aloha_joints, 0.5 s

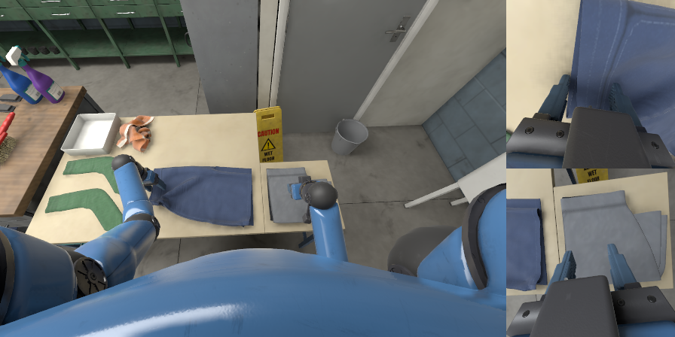R joints -5 -23 137 0 -83 1, 387 -190 991, 50 4 -87, 7 -100 0, 50. L joints 30 22 60 6 -86 -31, 497 426 819, 0 -12 -99, 0 -99 12, 61. Torso joints 777. Base. Camera 95 -4 1685, 48 -3 -88, -6 -100 0
[0.519, 0.385, 1.055, 0.109, -1.501, -0.533, 0.64, -0.091, -0.407, 2.385, -0.008, -1.457, 0.018, 0.53, 0.777, 0.000, 0.000, 0.000]

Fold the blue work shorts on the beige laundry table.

[0.517, 0.391, 1.028, 0.109, -1.482, -0.533, 0.64, -0.093, -0.404, 2.383, -0.010, -1.459, 0.020, 0.53, 0.777, 0.000, 0.000, 0.000]
